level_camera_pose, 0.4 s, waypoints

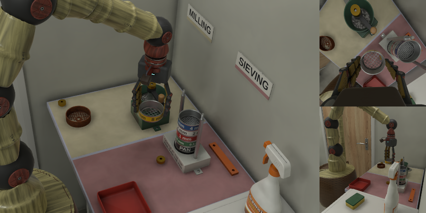R 33 899 1067, -1 100 0, 96 1 -27, 79. Camera 1088, 4 64 77, 100 -7 0
R508725517499600500596501473079

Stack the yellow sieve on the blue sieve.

R530713511500600500596500473075
